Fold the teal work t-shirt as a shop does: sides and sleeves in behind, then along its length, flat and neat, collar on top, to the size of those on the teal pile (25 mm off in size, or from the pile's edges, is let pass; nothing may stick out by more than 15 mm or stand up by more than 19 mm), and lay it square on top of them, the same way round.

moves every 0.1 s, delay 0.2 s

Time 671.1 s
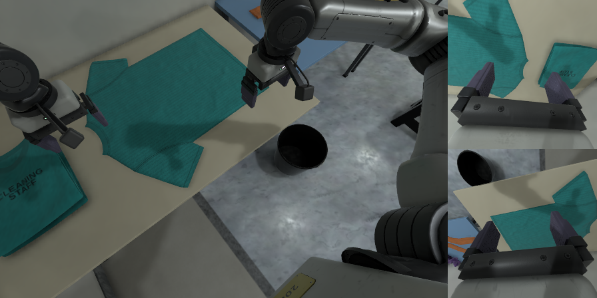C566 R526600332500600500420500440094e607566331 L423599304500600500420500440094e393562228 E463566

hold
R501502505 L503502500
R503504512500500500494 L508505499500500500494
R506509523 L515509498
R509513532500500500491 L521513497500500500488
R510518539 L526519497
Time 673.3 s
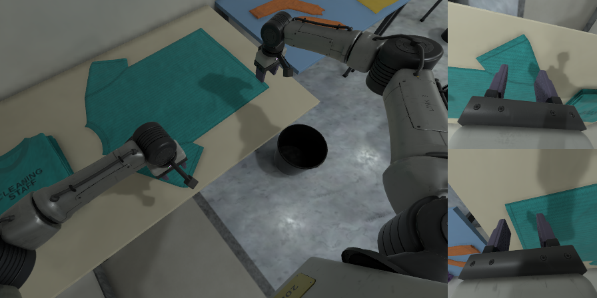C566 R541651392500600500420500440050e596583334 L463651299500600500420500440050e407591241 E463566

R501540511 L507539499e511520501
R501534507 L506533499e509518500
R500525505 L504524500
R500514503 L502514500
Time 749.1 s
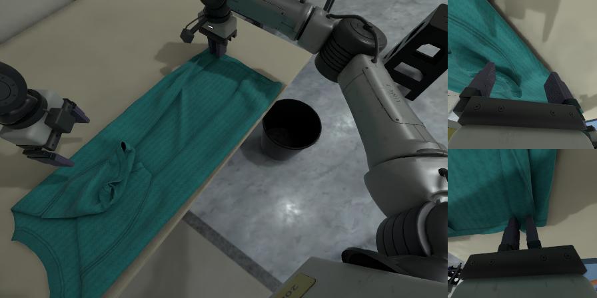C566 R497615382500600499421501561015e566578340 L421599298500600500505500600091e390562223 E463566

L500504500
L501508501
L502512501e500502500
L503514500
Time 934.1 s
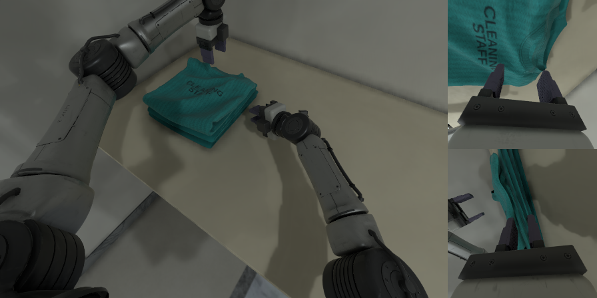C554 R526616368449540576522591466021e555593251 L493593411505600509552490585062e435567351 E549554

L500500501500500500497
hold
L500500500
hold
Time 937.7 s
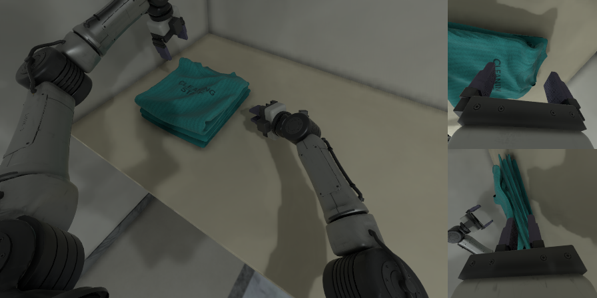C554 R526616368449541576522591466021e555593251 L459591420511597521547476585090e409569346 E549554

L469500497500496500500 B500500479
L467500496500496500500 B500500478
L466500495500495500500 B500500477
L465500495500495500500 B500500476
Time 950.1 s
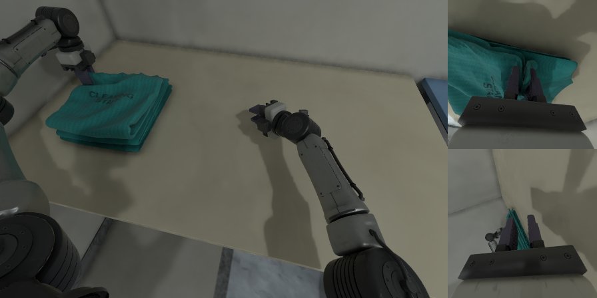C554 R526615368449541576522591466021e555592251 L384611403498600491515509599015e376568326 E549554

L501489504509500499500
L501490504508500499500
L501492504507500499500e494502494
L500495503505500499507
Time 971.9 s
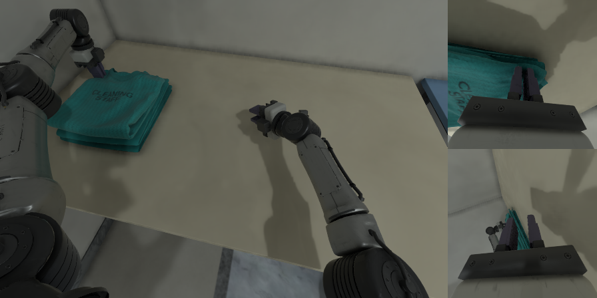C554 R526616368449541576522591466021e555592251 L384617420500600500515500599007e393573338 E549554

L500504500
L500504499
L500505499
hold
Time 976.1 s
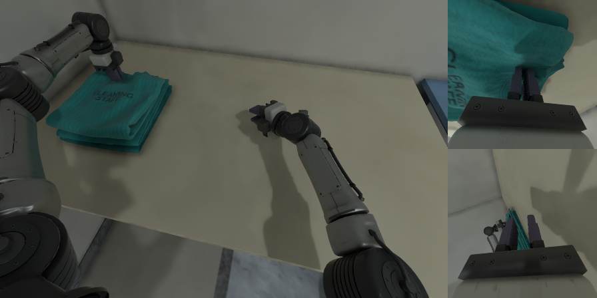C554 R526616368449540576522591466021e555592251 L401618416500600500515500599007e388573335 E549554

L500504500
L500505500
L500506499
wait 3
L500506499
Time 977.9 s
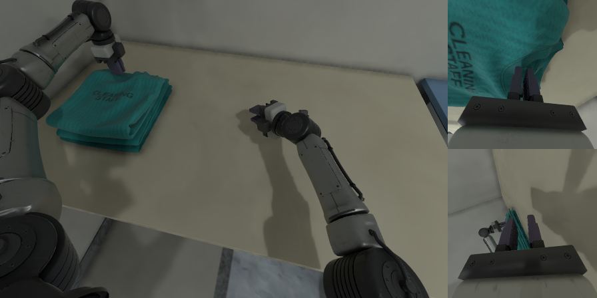C554 R526616368449541576522591466021e555592251 L407611415500600500515500599007e389572336 E549554

L501520500
L500513500
L500505500
hold
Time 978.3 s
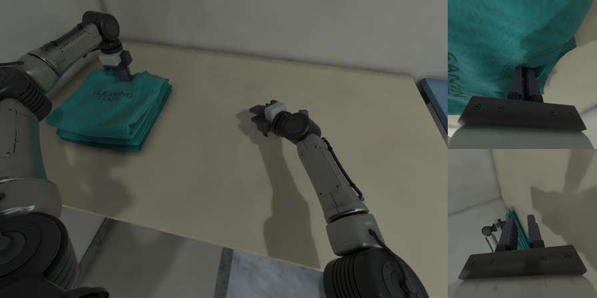C554 R526616368449541576522591466021e555592251 L410618415500600500515500599007e389573336 E549554

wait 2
L500503500
L500505500
L500505499
L500505499
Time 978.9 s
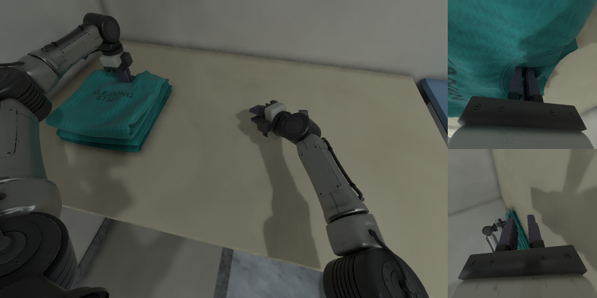C554 R526616368449541576522591466021e555592251 L410619415500600500514500599007e389573336 E549554

hold
L500506499
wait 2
L501502499
L500498499
L500491499
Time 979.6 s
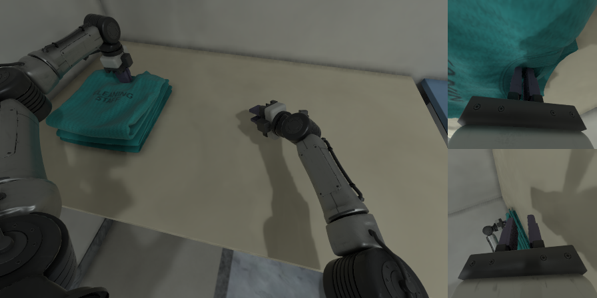C554 R526616368449540576522591466021e555593251 L409619415500600500514500599008e389573336 E549554

L499484499500501500506
L499479499
L498477499500500500530
L496476497
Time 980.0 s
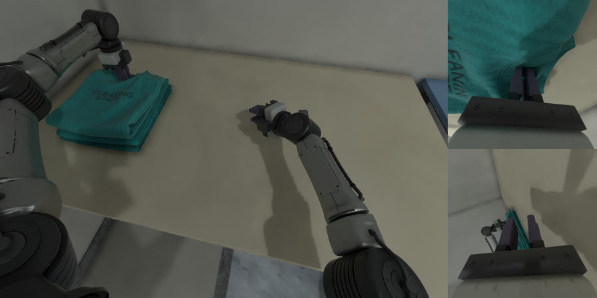C554 R526616368449541576522591466021e555592251 L409616415500600500515500599007e389573336 E549554

L495477495500500500540
L492478493500500500539
L490479491500500500540
L490480491500500500540
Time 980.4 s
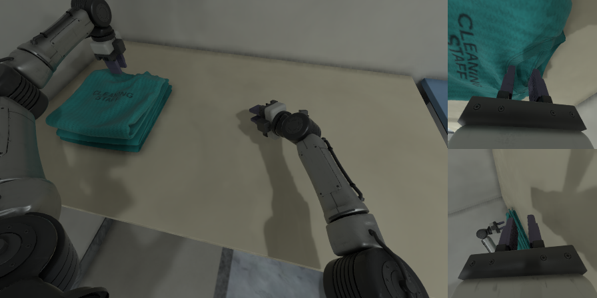C554 R526616368449541576522591466021e555592251 L408606414500600500515500599032e388571335 E549554

L491484491500500500540
L492488492
L495492494
L497496497
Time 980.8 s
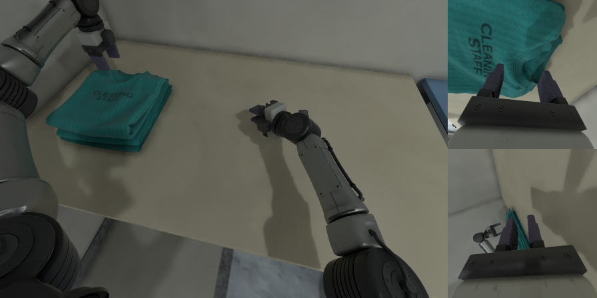C554 R526616368449541576522591466021e555592251 L404598410500600500515500599068e384569333 E549554

hold
hold
hold
L500500497
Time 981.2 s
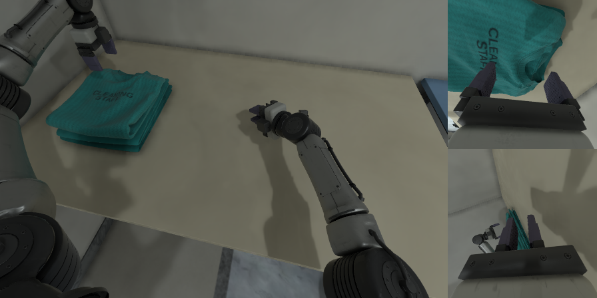C554 R526616368449541576522591466021e555592251 L402596408500600500515500599090e382568331 E549554

L499499494
L497498489
L497497486
L496496482
L496496481
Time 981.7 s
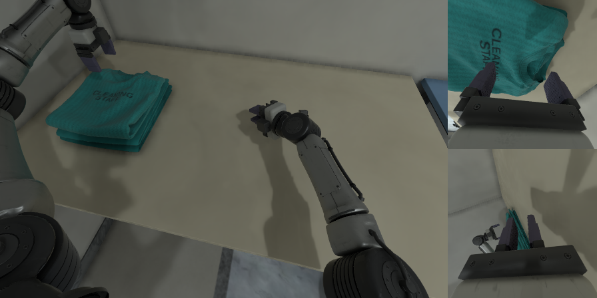C554 R526616368449541576522591466021e555592251 L402595406500600500515500599090e380568329 E549554

L495496480
L495496480e485498485
L496496481e487497486
L497496484e489496487
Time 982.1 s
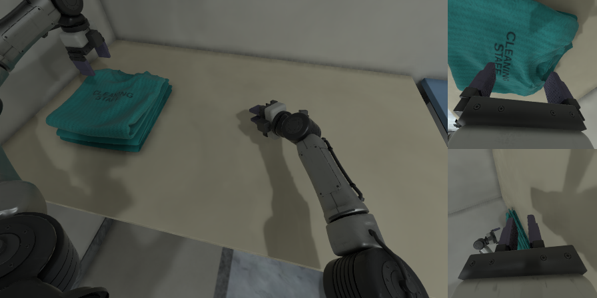C554 R526616368449541576522591466021e555592251 L400594398500600500515500599090e373565323 E549554

L497497488e492498491
L498498492e495498494
L499499495e497499497
L500500498e499501499
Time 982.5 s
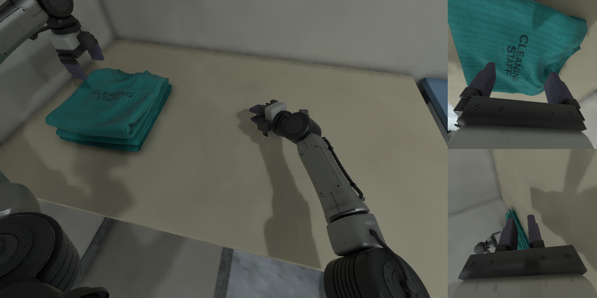C554 R526615368449541576522591466021e556592251 L399592392500600500515500599090e368563318 E549554

Le500501500
hold
hold
L503501504499500499497
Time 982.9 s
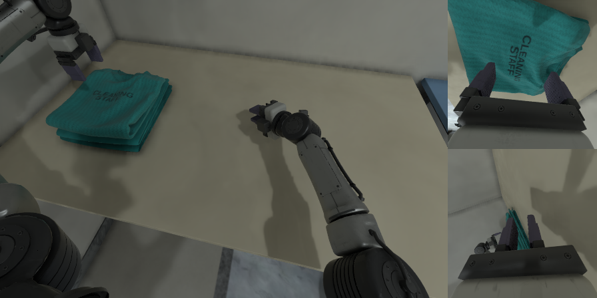C554 R526616368449541576522591466021e555592251 L399592390500600500515500599090e368564317 E549554

L507503508
L513505512500500500500
L517506516
L521508520500500500491
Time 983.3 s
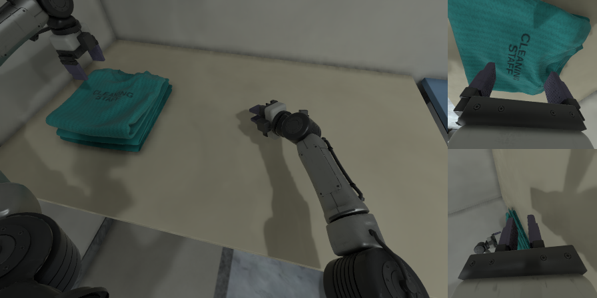C554 R526615368449541576522591466021e555592251 L400592392501600499515501599090e369564319 E549554

L523509523500500500485
L524509524
L524509524500500500494
L524509523
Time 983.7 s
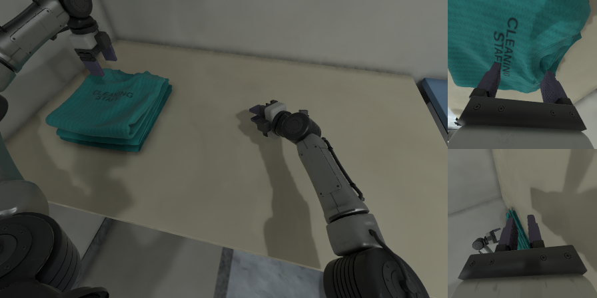C554 R526615368449541576522591466021e555592251 L408595400501600499515501599072e377567327 E549554

L524509523501500500496
L522508521
L519507519
L514505514500500500500
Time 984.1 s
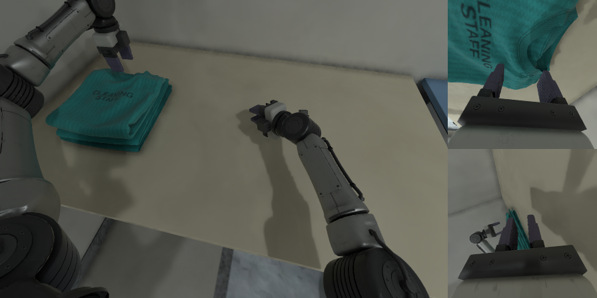C554 R526615368449541576522591466021e555592251 L418599409501600499515501599062e388571336 E549554

L510504509
L505502505
L502501502500500500497
hold
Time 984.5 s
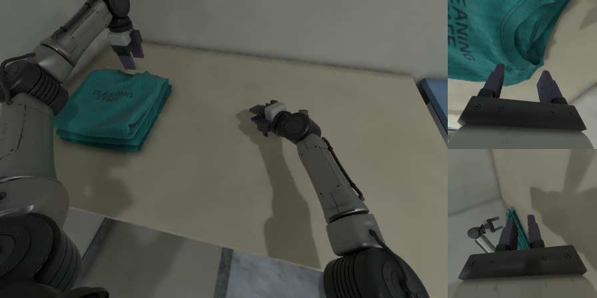C554 R526615368449541576522591466021e555592251 L424601415501600499515501599062e397573341 E549554

hold
hold
hold
hold
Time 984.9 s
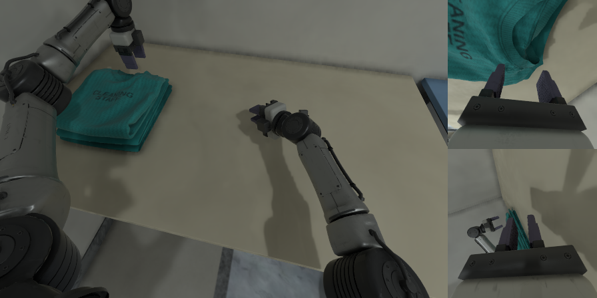C554 R526615368449541576522591466021e555592251 L425602416501600499515501599059e398573341 E549554

L498505492500500501472
L497511484501500501460
L497515480501500500460
L497516481500500500467
L498517486
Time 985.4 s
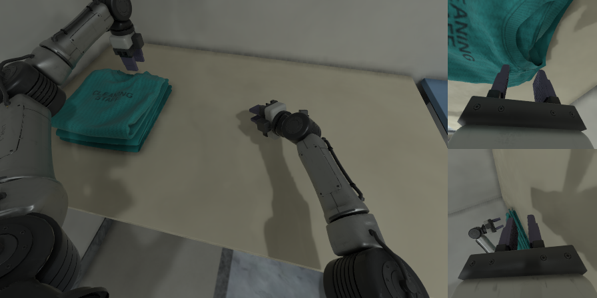C554 R526615368449541576522591466021e555592251 L424604413500600500515500599042e393573339 E549554

L499519491
L500522495
L500522498
L500515500
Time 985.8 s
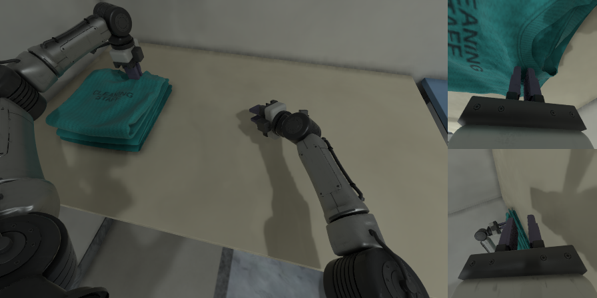C554 R526615368449541576522591466021e555592251 L424611407500600500515500599007e386572334 E549554

hold
L500501500
hold
hold
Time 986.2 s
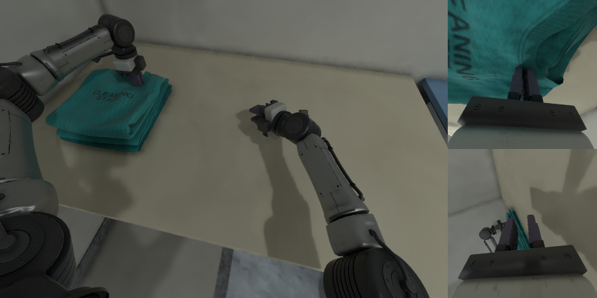C554 R526615368449541576522591466021e555592251 L424617407500600500515500599007e386572334 E549554

L500503500
L500505500
hold
L499505499
hold
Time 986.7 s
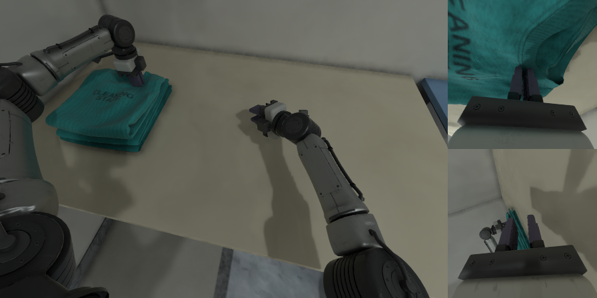C554 R526615368449541576522591466021e555592251 L424617407500600500515500599007e386572334 E549554

L500505499
hold
hold
hold
L500495499
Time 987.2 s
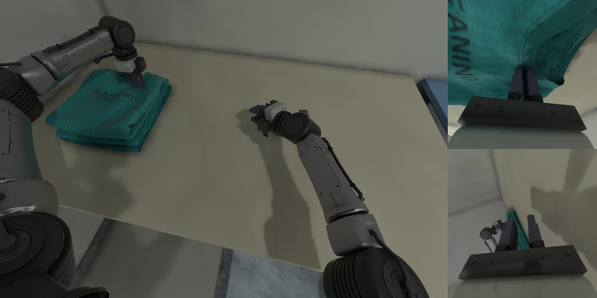C554 R526615368449540576522591466021e555592251 L424618406500600500515500599007e386572334 E549554

L500486499
L501483500
L504483500
L510486499
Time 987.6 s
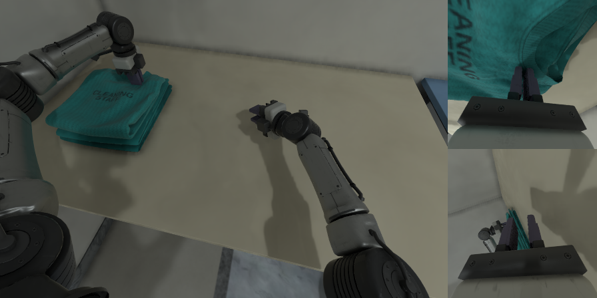C554 R526615368449541576522591466021e555592251 L424614406500600500515500599007e386572334 E549554

L515489498
L518496498
L516504497
L511512498
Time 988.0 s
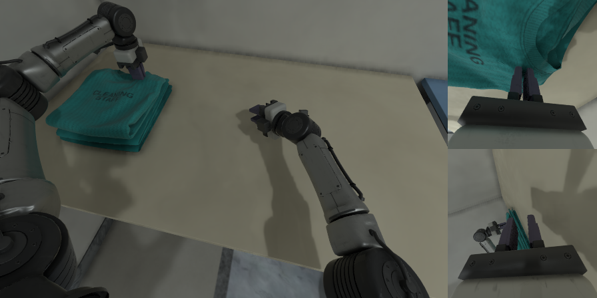C554 R526615368449541576522591466021e555592251 L428609406500600500515500599007e387572335 E549554

L505517499
L501520500
L500519500
L500512500
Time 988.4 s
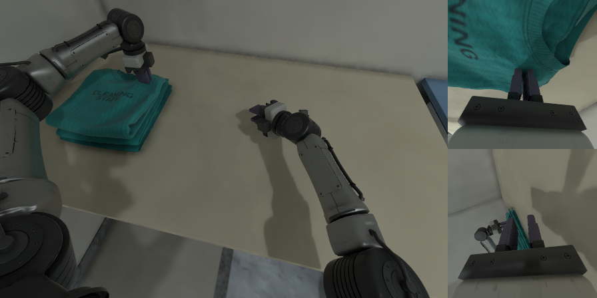C554 R526615368449541576522591466021e555592251 L432614405500600500515500599007e389573336 E549554

hold
hold
hold
hold
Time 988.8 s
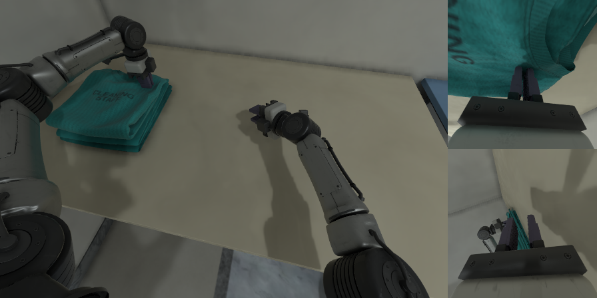C554 R526615368449540576522591466021e555592251 L432618405500600500515500599007e389574336 E549554

L500505500
L500506499
L500506499
hold
L500506499
L500507499
hold
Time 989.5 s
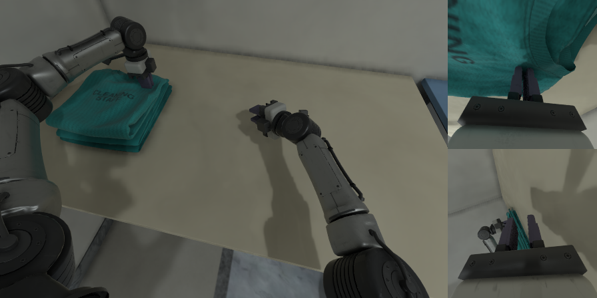C554 R526615368449540576522591466021e555592251 L432618405500600500515500599007e389574336 E549554

hold
L500497499
L500488499
L501484499
L503483500
L509485499
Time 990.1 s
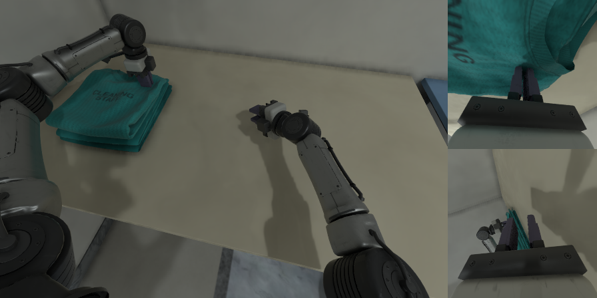C554 R526615368449541576522591466021e555592251 L432616405500600500515500599007e389573336 E549554

L515488498500499500500
L517496497
L516504497
L511512498
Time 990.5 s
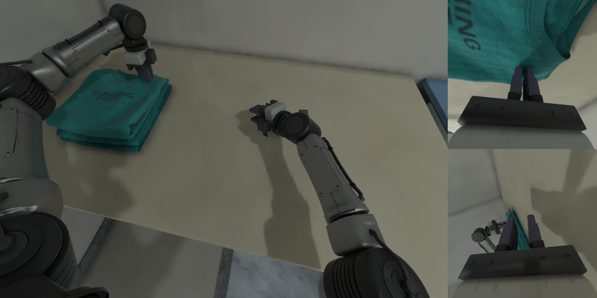C554 R526615368449541576522591466021e555592251 L436610405500600500514500599007e391573337 E549554

L505517499
L501520500
L500519500
L500512500
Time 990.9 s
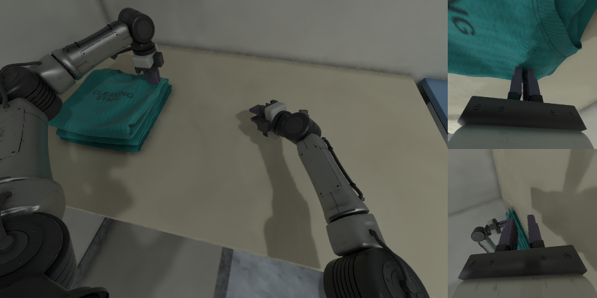C554 R526615368449541576522591466021e555592251 L440613404500600500514500599007e392575338 E549554

L500505500
hold
hold
L500503499
